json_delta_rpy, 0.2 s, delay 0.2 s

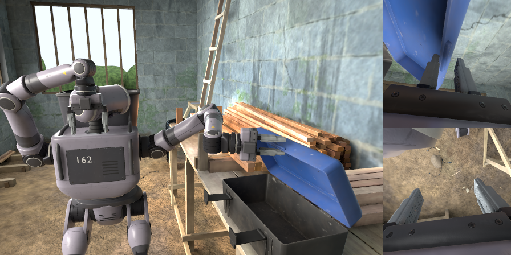R 279 11 336, 0 0 -100, 0 100 0, 94. L 523 598 315, 36 93 0, 1 0 100, 30. Camera 1208 178 552, -95 20 -23, 20 98 0

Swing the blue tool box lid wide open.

{"left": {"position": {"x": -0.7, "y": 10.1, "z": 3.2}, "grip": 0.14}}
